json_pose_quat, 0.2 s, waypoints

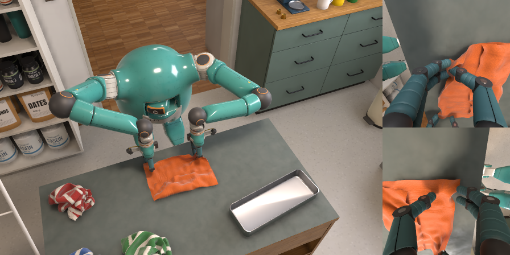R 394 -133 890, 1 0 -100, -100 1 -1, 39, tips 0 -29 145, 12 27 146, -12 27 147. L 412 78 903, -1 1 -100, 100 -9 -1, 0, tips 0 13 143, 12 1 145, -12 1 143. Base. Camera 1252 -234 2101, -62 21 -76, 33 94 -1
{"right": {"position": [0.394, -0.133, 0.890], "rotation": [0.002, -0.704, 0.711, -0.004], "gripper": 0.039, "thumb": [0.000, -0.029, 0.145], "index": [0.012, 0.027, 0.146], "middle": [-0.012, 0.027, 0.147]}, "left": {"position": [0.412, 0.078, 0.903], "rotation": [0.006, -0.740, -0.673, 0.001], "gripper": 0.000, "thumb": [0.000, 0.013, 0.143], "index": [0.012, 0.001, 0.145], "middle": [-0.012, 0.001, 0.143]}, "base": [0.000, 0.000, 0.000]}

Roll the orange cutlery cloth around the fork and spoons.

{"right": {"position": [0.393, -0.135, 0.883], "thumb": [0.000, -0.028, 0.146], "index": [0.012, 0.028, 0.146], "middle": [-0.012, 0.028, 0.146]}, "left": {"thumb": [0.000, -0.003, 0.135], "index": [0.012, 0.017, 0.137], "middle": [-0.012, 0.009, 0.138]}}
